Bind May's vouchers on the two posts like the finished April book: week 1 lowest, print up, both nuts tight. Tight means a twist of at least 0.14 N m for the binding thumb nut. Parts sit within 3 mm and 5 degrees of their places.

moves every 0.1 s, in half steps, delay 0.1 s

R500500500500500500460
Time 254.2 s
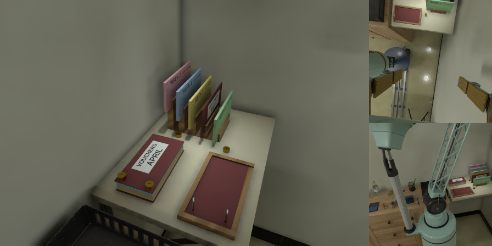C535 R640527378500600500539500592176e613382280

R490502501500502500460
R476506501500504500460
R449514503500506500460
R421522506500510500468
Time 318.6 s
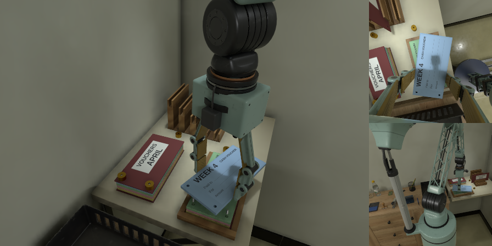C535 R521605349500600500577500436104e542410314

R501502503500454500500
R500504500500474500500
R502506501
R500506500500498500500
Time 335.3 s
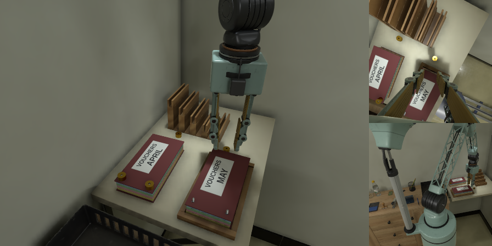C535 R531605385500600498600500494038e554418331

R512550545506488499500
R505552519
R501542506
R498520499
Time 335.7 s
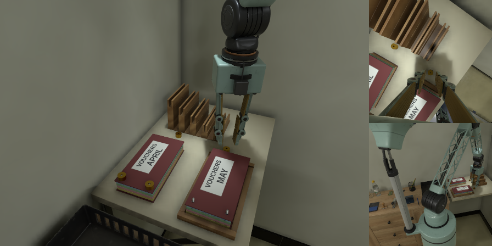C535 R534613396500600498600500504036e555427340

hold
R501500498
hold
hold
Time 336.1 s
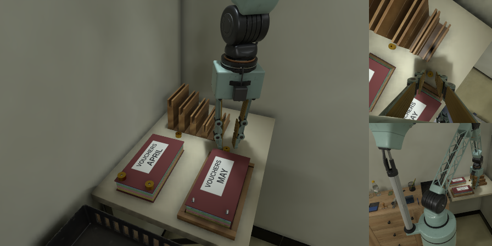C535 R534615396500600500600500504036e554429341

hold
R498510499
R498518499
R500524500
R501520498
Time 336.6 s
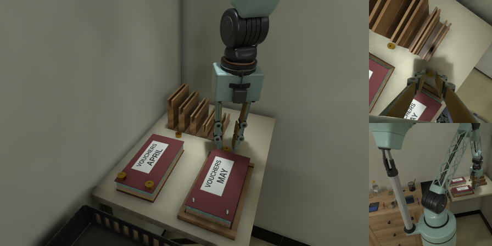C535 R534617396500600500600500504036e554430342

R501512498
hold
R500500500
R500500500500500500476
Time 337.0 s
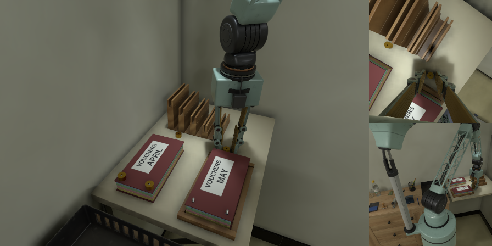C535 R534620396500600500600500504036e553432343

hold
hold
hold
hold
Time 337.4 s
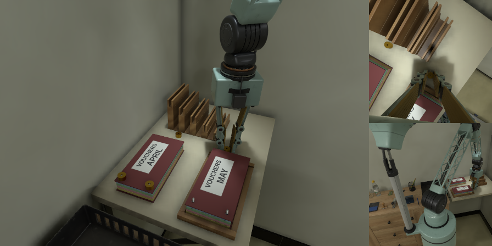C535 R534620396500600500600500504021e553432343

hold
R500484500
R500464500
R499436494500492500500
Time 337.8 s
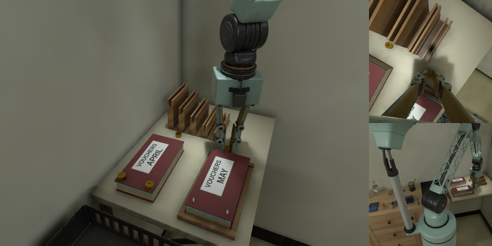C535 R534618396500600500600500504021e554431343

R497424489498482499500
R495442474498458499500
R493478458498434499500
R493500451498424499500
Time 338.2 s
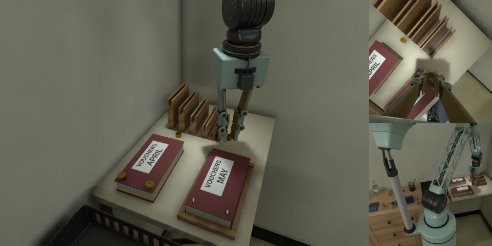C535 R533605392500600501596500527021e556421334

R494500449498422499500
R494498449497422501500
R492500448497422501500
R492500448498420499500
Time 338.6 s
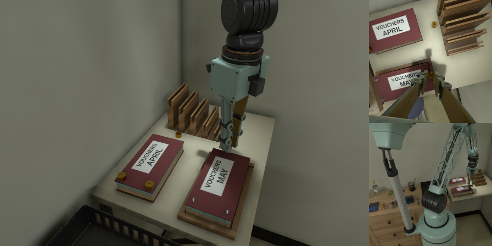C535 R532605381500600501565499576021e554417329

R492498448498420499500
R494498449498422499500
R494498449497422501500
R492498448497420501500
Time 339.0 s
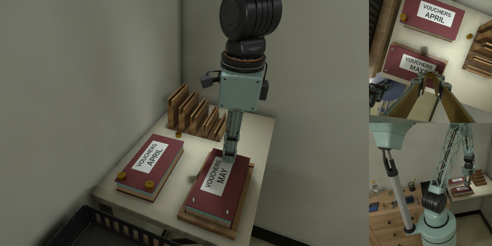C535 R530605370500600501511499599021e551414324

R492498448497420501500
R492498448498420499500
R494500449498422499500
R492498448498420499500
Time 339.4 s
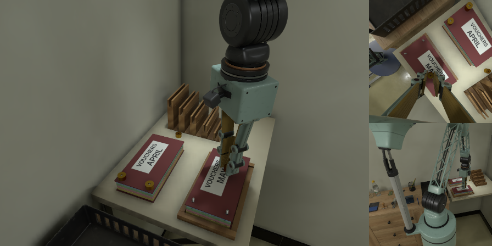C535 R529605359500600501453499588021e549411320

R492498448497420501500
R492498448497420501500
R492498448497420501500
R492498448498420499500
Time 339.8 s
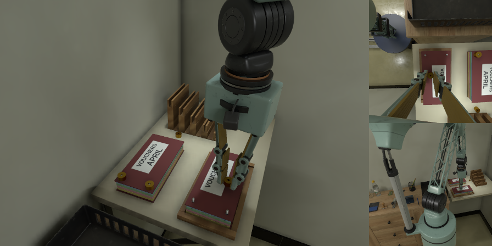C535 R527605349500600501415500553021e546408315

R495500447498418499500
R492500448497418501500
R493498451497424501500
R495498459498438499500
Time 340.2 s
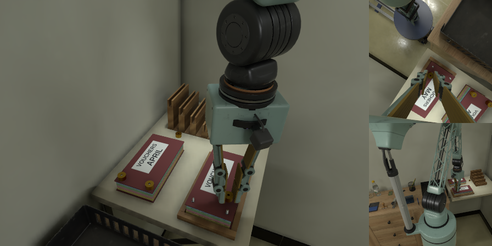C535 R525604336500600501401500487021e543406310

R496500472498456499500
R498506485497476501500
R499508494
R500506500
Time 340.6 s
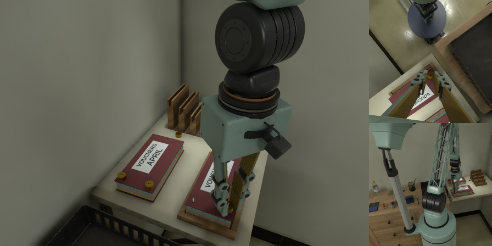C535 R525605331500600500408500460021e541406307

hold
hold
R500506500
R501512503
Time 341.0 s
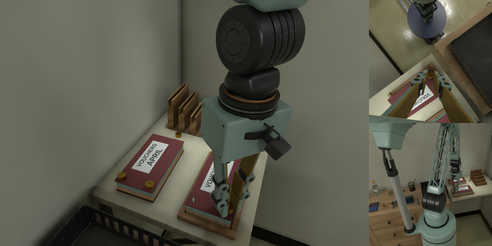C535 R525606331500600500408500460021e541406308

hold
R500502500
hold
hold
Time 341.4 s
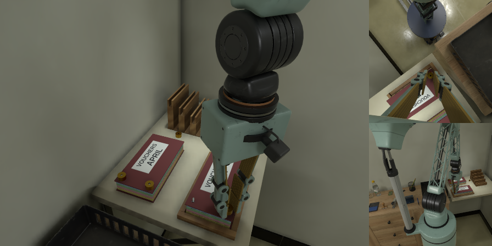C535 R525607331500600500408500460021e540407309

R500506500
R500510500500506500500
R500508500500534500500
R500502500500562500500
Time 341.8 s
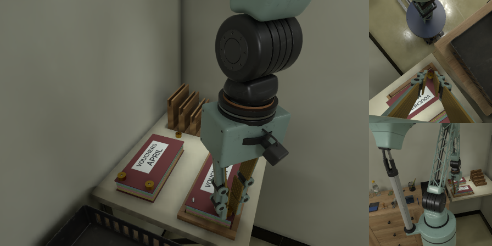C535 R525608331500600500406500465021e539408310

R500502500500578500500
R502502501500582500500
R502502501500584500500
R501500498500584500500
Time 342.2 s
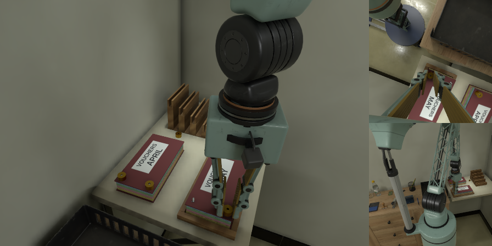C535 R525608331500600500402500522020e539408310

R500500500500582500500
R500500500500582500500
R500500500500584500500
R500500500500584500500
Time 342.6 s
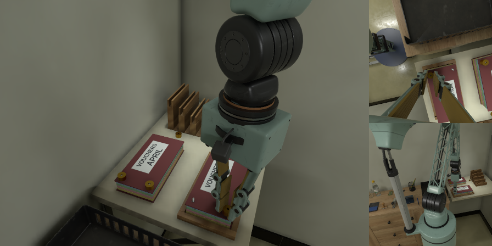C535 R525608331500600500433500575020e539408310

R500500500500582500500
R500500500500582500500
R500500500500580500500
R500500500500580500500
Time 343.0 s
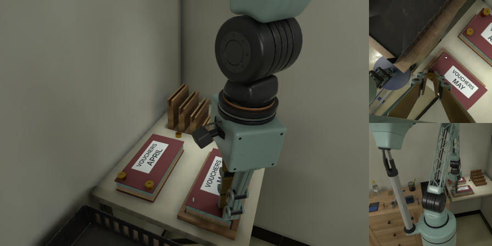C535 R525608331500600500489500599020e539408310

R500500500500580500500
R500500500499580502500
R500500500500580500500
R500500500500582500500
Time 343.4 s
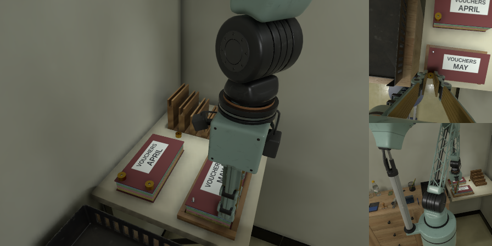C535 R525608331500600500547500588020e539408310

R498500499500586500500
R500500500500584500500
R500500500500582500500
R500500500500584500500
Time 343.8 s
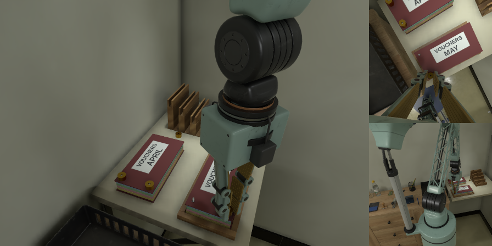C535 R525608331500600500589500545020e539408310

R498500499500584500500
R498500499500582500500
R500500500500582500500
R500500500500582500500
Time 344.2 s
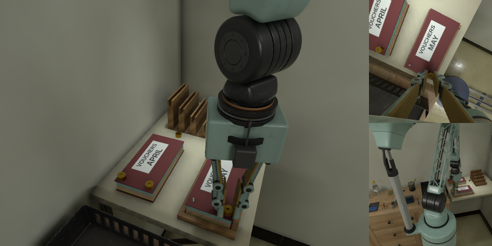C535 R525608331500600500599500484020e539408310

R500500500500580500500
R500500500500580500500
R500500500500582500500
R500500500500582500500
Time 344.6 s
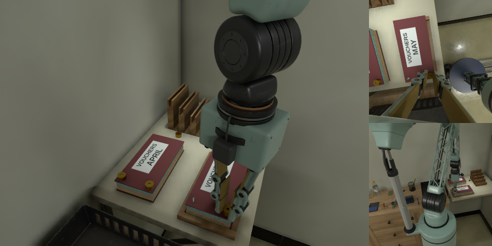C535 R525608331500600500572500430020e539408310

R500500500500584500500
R500500500500584500500
R500500500500582500500
R500500500500582500500
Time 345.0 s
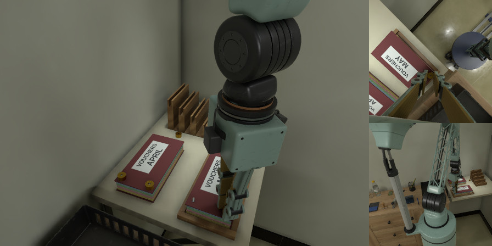C535 R524608331500600500517500402020e539409310

R500500500500584500500
R500500500500584500500
R500500500500582500500
R500500500500582500510
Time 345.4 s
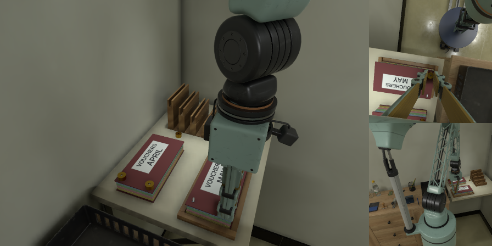C535 R525608331500600500464500407020e539409310

R500500500500556500508
R500500500500522500500
hold
hold
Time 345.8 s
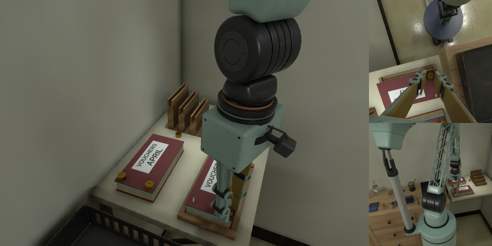C535 R525608331500600500429500429028e539409310

hold
R500500500500466500500
R500498500500432500500
R498498499500418500500
R499498497500418500500
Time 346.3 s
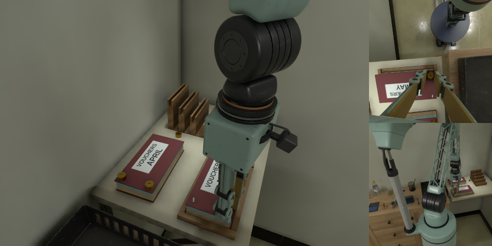C535 R525608331500600500449500414028e539408310

R501500498500418500500
R500500500500418500500
R500500500500418500500
R500500500500418500500
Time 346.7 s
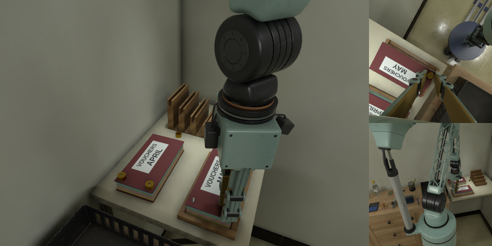C535 R525608331500600500501500400028e539408310

R500500500500418500500
R500500500500420500500
R501500498500420500500
R501500498500418500500
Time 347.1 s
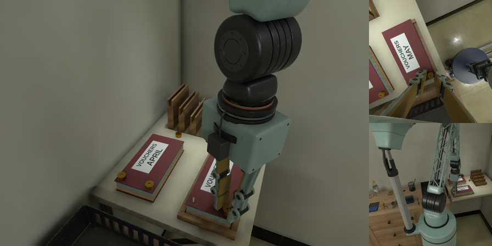C535 R524608331500600500564500423028e539408310

R500500500500418500500
R500500500500418500500
R502500501500418500500
R502500501500418500500
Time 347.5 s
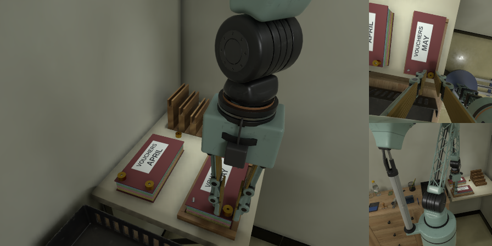C535 R525608331500600500597500474028e539408310

R500500500500420500500
R500500500500420500500
R500500500500418500500
R502500501500418500500
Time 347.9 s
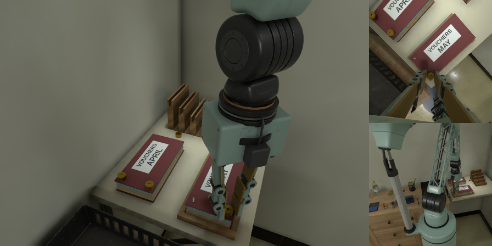C535 R525608331500600500594500534028e539408310

R500500500500418500500
R500500500500418500500
R500500500500418500500
R502500501500418500500
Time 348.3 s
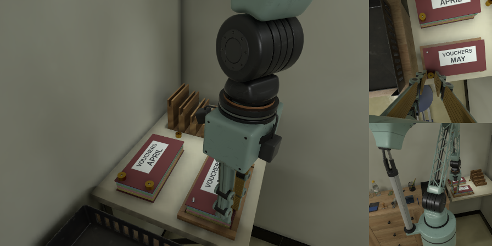C535 R525608331500600500557500582028e539408310

R502500501500420500500
R500500500500418500500
R500500500500418500500
R500502500500418500500
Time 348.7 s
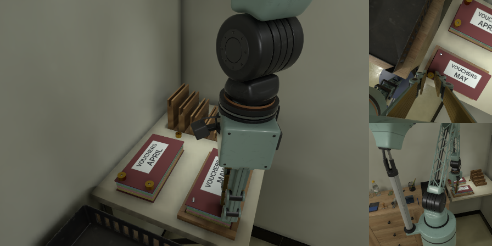C535 R525608331500600500499500600028e539408310

R499502502502420501500
R499500502502418501500
R500498500500418500500
R500500500500418500500
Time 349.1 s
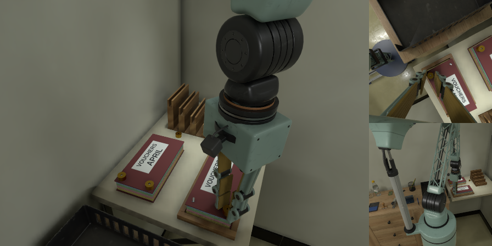C535 R525608331500600500448500585028e539408310

R500500500500418500500
R500500500500434500484
R500500500500466500500
hold
